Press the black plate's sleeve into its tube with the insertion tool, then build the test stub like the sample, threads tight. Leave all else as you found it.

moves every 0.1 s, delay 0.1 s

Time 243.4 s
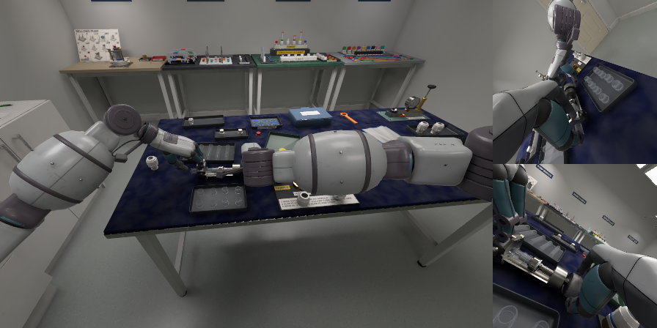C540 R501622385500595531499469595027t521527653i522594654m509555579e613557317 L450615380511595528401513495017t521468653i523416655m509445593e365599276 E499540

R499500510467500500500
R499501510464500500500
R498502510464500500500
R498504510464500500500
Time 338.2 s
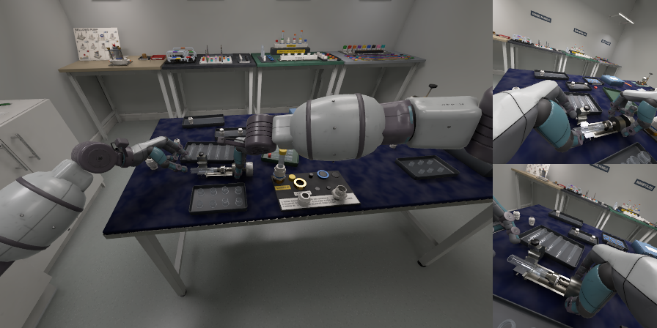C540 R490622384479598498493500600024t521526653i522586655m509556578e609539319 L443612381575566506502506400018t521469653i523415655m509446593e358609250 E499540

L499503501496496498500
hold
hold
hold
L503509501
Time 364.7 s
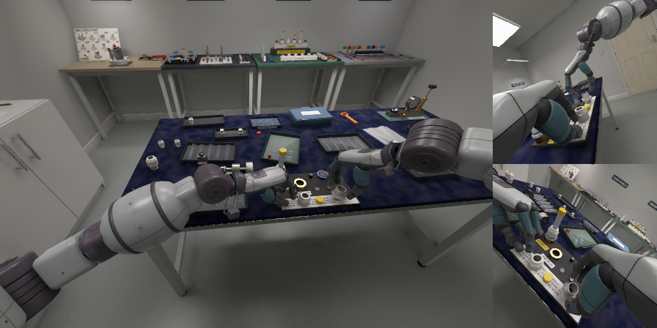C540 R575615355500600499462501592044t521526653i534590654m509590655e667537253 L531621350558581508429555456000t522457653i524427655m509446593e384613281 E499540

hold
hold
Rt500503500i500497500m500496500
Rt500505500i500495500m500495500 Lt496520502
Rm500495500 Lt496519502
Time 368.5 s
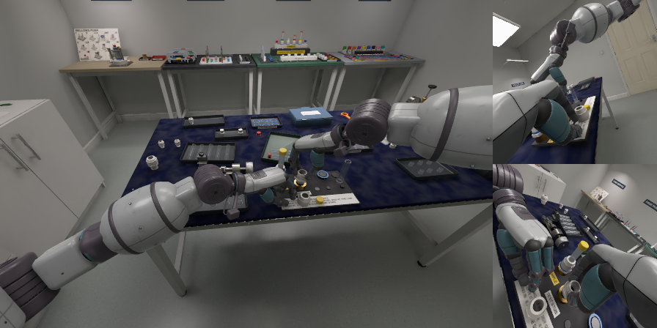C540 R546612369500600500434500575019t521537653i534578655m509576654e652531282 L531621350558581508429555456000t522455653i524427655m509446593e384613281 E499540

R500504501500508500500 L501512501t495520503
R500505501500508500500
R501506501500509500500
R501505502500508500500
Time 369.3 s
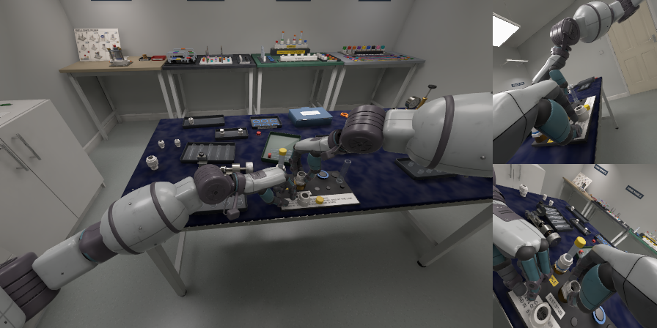C540 R546614369500600500451500587019t521537653i534578654m509576654e652532283 L531621350558581508428555456000t522455652i524427655m509446593e384613281 E499540

R501502501500502500500
R501503501500512500500
R501505501500522500500 Lt494523503
R500504502500529499500e491503513
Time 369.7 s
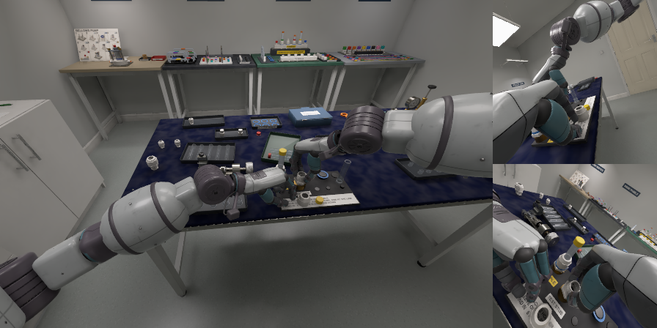C540 R546614369500600500454500589019t521537653i534578654m509576654e652532283 L531621350558581508429555456000t522455652i524427655m509446593e384613281 E499540

R500503501500533499500e487500518 Lt494523504
R501503502500537499500m499489495
R501503502500539499500e477500528
R501503502500538499500 Lt495525503
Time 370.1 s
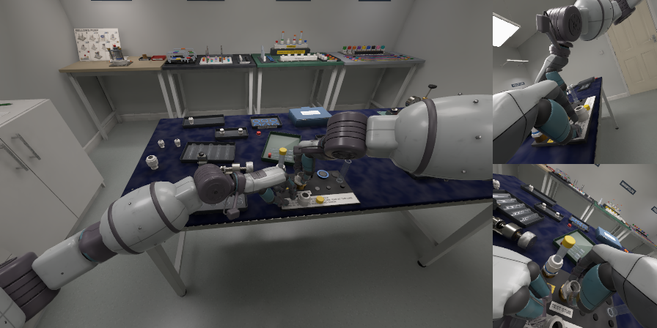C540 R546614369499600500505500600019t521537653i534577654m509575654e647533290 L531620350558581508429555456000t521455653i524427655m509446593e384613282 E499540

R501503502499535499500e474499528
R501502502499522499500
hold
Lt494525503
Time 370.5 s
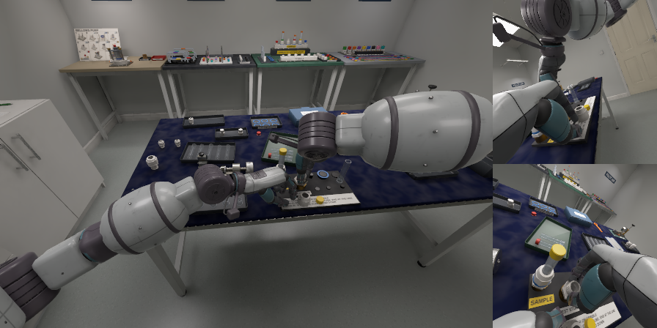C540 R546614369499600501550500587019t520536653i533577654m509575654e637533300 L531621350558581508429555456000t522455653i524427655m509446593e384613281 E499540

Lt494525503
Rt503521494i499490497m499492497
Rt501507498i500496499m500497499 Lt495526503
Rt500499500i500501500m500501500
hold
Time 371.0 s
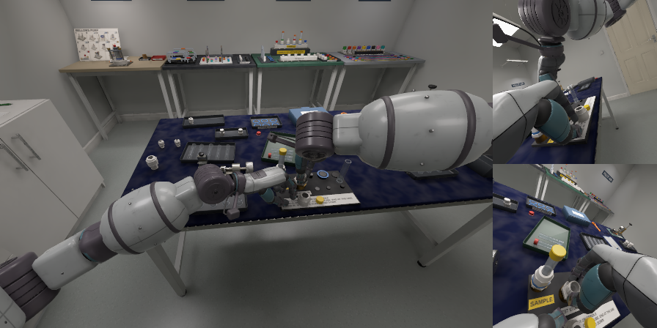C540 R546614369500600501551500586021t521535653i534577654m509576654e637533301 L531621350558581508429555456000t522456653i524427655m509446593e384613281 E499540

R501503502i499501500m500501500
Rt500501500i499501500m500501500
Rt500498500i500503500m500503500 Lt494526502
Rt500496500i500507500m500507500
Ri500505500m500507500
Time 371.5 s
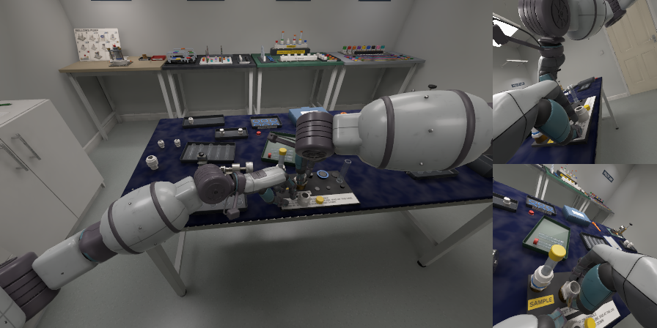C540 R546615369500600500550500586027t521532653i533580655m509579654e636533301 L531621350558581508429555456000t522456652i524427655m509446593e384613281 E499540

Rt501498500i500503500
Rt501501500
R500501501500494500500 L500510501
R499500501500487500500 L500509501t494525504
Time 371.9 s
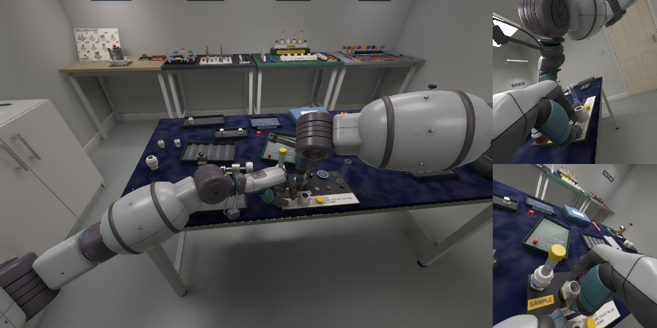C540 R546615369500600500549500587034t521530653i533585655m509584654e636533300 L531621350558581508429555456000t522456652i524427655m509446593e384613281 E499540

R500500501500481500500
R499500501500477500500e516498483 L500509501
R499500500500480501500 Lt495524503
R501500502500486501500
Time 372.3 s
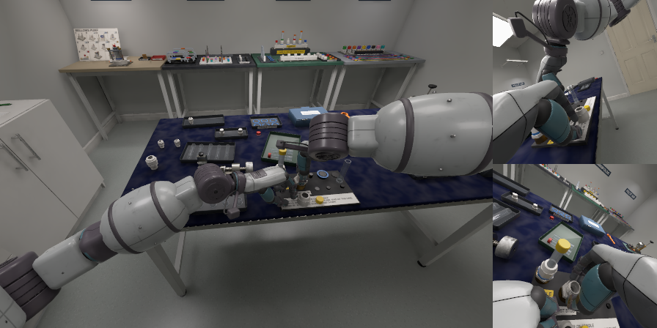C540 R546614369501600500522500598033t521531653i533585655m509585654e642533295 L531620350558581508429555456001t521458653i524427655m509446593e384613282 E499540

R510501509499493501500 Lt495523503
R516501515
R505501511500500500500e500498500 Lt495522503
R488501504t500505499e491497510
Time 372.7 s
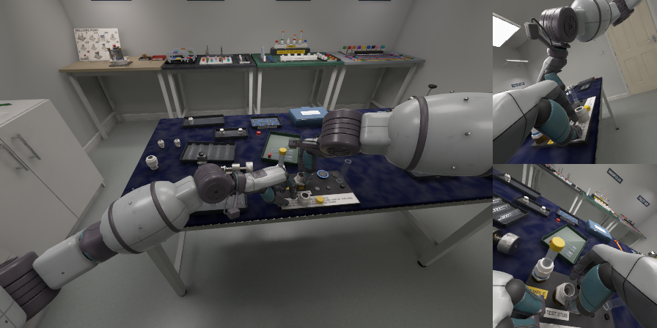C540 R550614372500600499513501599038t521526654i533585655m509585654e646533291 L531620350558581508429555456001t521457653i524427655m509446593e384613282 E499540

R478501505t501507499e486496516
R477501507t506509499
R481501493t508512499 Lt496521502
R488501478t507514498
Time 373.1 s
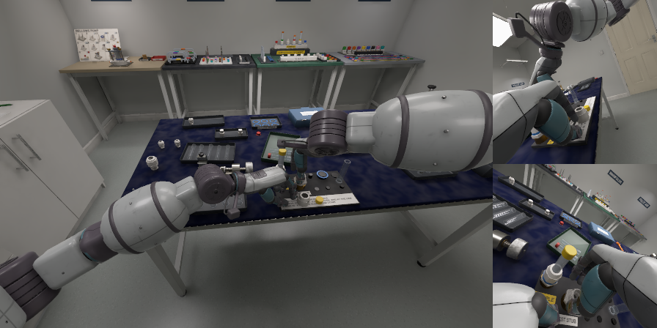C540 R542614373500600500513500599038t519526654i533585655m509585654e641533296 L531621350558581508429555456000t521457653i524427655m509446593e384613282 E499540

R505501479t502504499
R520501489t499498500e516499482 Lt494522503
R528502494t498496501m499493499e519500478
R527502498m499490498e517501479 Le499501500
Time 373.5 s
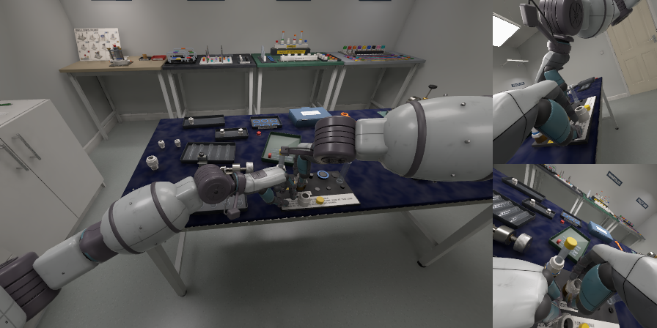C540 R545614365500600501513499599035t523534652i534588655m510591656e644533292 L531621350558581508429555456000t522457653i524427655m509446593e384613281 E499540

R518502513i498493499e507500492 Lt494521503
R505502527i498491499m500499500e495498507
R491502522m500502500e488497515
R482501509i501500500
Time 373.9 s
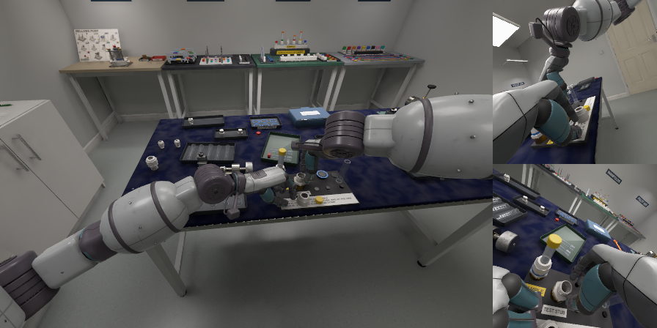C540 R550615372500600500513500599033t521530653i533584655m509583654e647533289 L531621350558581508428555456001t521457653i524427655m509446593e384613282 E499540

R478501505i501501500m500501500
R477501505t509505500
R480501493t511510500i500501500 Lt496520503
R488501479t508512499e500499500 Lt497520503
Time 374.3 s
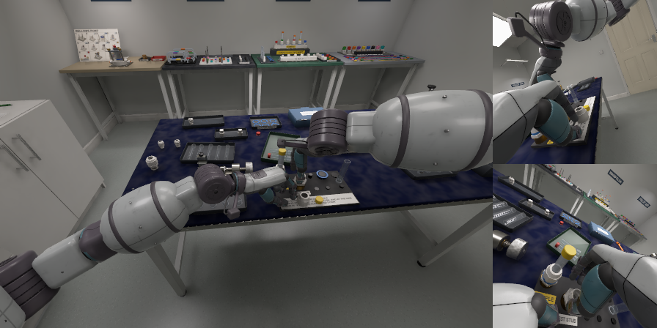C540 R542614372500600500513500599038t520526654i534584655m509585654e641533296 L531621350558581508428555456000t521457653i524427655m509446593e384613282 E499540

R505501479t502504499e509498490
R520500489t498500500e518500481
R528502494t497498500e519502478
R528502498m499490498e517501479 Lt495521503
